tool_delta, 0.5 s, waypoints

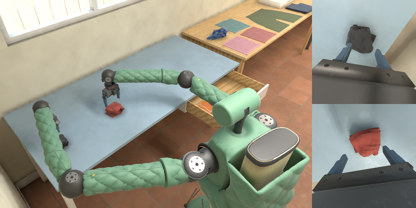R -310 1126 1319, 0 100 0, 61 0 79, 105. L -625 1111 1003, 0 100 0, -63 0 -78, 69. Base. Camera 2031, -1 66 75, 100 1 0

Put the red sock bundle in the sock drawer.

R496514547500500494505 L500500500500500500499 B500500500
